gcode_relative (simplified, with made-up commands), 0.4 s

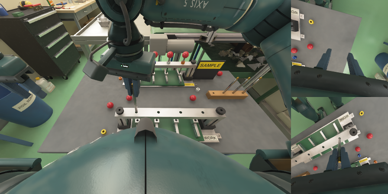R 303 37 254, 0 0 -100, 27 96 0, 9. L 311 371 232, 0 0 -100, 0 100 0, 45. Base. Head 0 52. Camera 105 0 477, 62 0 -78, 0 -100 0

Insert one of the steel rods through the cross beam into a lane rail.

T1 G91 G1 X-0.1 Y-0.1 Z-10.0 A0.0 B0.0 C0.0 S0.0
